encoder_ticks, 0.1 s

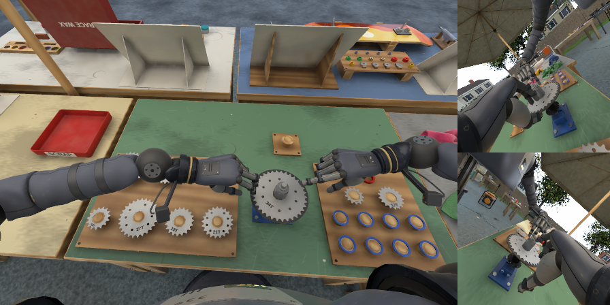R joints 24 87 -54 112 159 -59 -111, 331 -249 148, 0 57 -82, -3 82 57, 69, tips 15 -10 124, 16 105 124, 6 43 78, -10 40 66, -22 39 60. L joints 54 42 -83 122 97 -23 -42, 334 -62 149, -2 -56 -83, 6 83 -56, 22, tips 15 -28 124, 24 -65 126, 6 -65 125, -10 -41 66, -21 -39 60. Torso joints 749. Base. Head -5 55. Camera 122 -6 621, 57 -5 -82, -8 -100 0
2322,3036,1430,3318,3852,1381,780,69,15,-10,124,16,105,124,6,43,78,-10,40,66,-22,39,60,2658,2527,1104,3433,3149,1786,1565,22,15,-28,124,24,-65,126,6,-65,125,-10,-41,66,-21,-39,60,749,0,0,2048,1996,2674

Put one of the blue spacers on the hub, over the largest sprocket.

2322,3036,1430,3318,3852,1381,780,72,15,-12,123,16,106,124,6,44,74,-10,41,66,-21,39,59,2658,2528,1104,3433,3149,1786,1565,21,15,-28,124,24,-65,126,6,-65,125,-10,-41,66,-21,-39,60,749,0,0,2048,1997,2674
